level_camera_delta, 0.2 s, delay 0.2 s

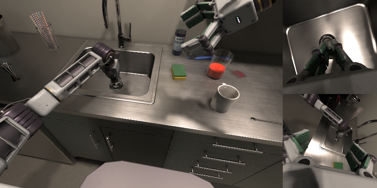R 117 191 385, -73 64 23, 12 -21 97, 112. L -154 578 671, 5 92 39, 99 0 -14, 18. Camera 690, 0 74 68, 100 0 0

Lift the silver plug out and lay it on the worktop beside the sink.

R500500501500500500501 L500495497499500500482
